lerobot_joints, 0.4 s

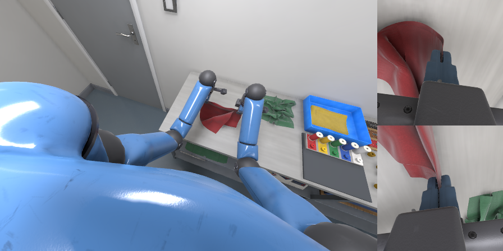R joints -14 25 98 -4 -110 -78, 597 -102 939, 25 0 -97, 97 0 25, 6. L joints -13 26 98 -4 -110 101, 600 107 941, 25 0 -97, 97 0 25, 2. Torso joints 657. Base. Camera 92 23 1564, 44 17 -88, 36 -93 0
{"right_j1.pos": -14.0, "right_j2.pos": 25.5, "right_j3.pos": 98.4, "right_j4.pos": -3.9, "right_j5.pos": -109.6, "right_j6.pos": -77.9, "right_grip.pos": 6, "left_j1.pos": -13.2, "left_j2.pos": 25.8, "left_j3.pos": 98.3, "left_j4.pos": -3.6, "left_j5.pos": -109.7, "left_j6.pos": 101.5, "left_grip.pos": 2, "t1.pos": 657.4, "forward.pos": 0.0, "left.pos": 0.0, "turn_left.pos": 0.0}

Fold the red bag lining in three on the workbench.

{"right_j1.pos": -13.7, "right_j2.pos": 26.6, "right_j3.pos": 96.1, "right_j4.pos": -3.6, "right_j5.pos": -108.6, "right_j6.pos": -77.9, "right_grip.pos": 0, "left_j1.pos": -13.1, "left_j2.pos": 27.0, "left_j3.pos": 95.7, "left_j4.pos": -3.5, "left_j5.pos": -108.8, "left_j6.pos": 101.4, "left_grip.pos": 0, "t1.pos": 657.4, "forward.pos": -0.1, "left.pos": 0.0, "turn_left.pos": 0.0}
